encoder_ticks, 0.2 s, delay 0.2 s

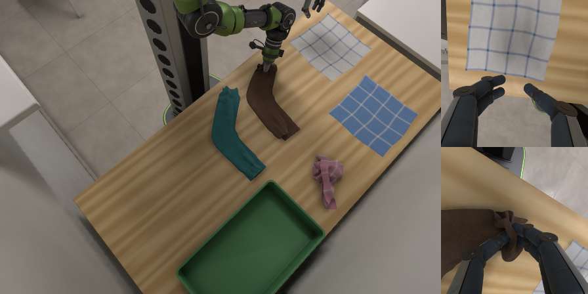R joints -60 3 64 -18 -88 -40, 262 76 813, -6 22 -97, -24 94 23, 0, tips 0 -12 145, 12 4 147, -12 4 146. L joints 39 -15 97 28 -106 32, 321 331 904, 21 1 -98, -28 -96 -7, 30, tips 0 24 145, 12 -23 146, -12 -23 146. Torso joints 843. Base. Camera 441 -624 1750, -16 29 -94, 86 51 1
1361,2085,2779,1844,1051,1591,0,0,-12,145,12,4,147,-12,4,146,2495,1880,3149,2370,837,2411,30,0,24,145,12,-23,146,-12,-23,146,843,0,0,2048

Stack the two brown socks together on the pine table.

1459,1993,2901,1949,1167,1475,0,0,13,132,12,-15,136,-12,-14,137,2495,1880,3148,2370,838,2411,30,0,24,145,12,-23,146,-12,-24,147,843,0,0,2048
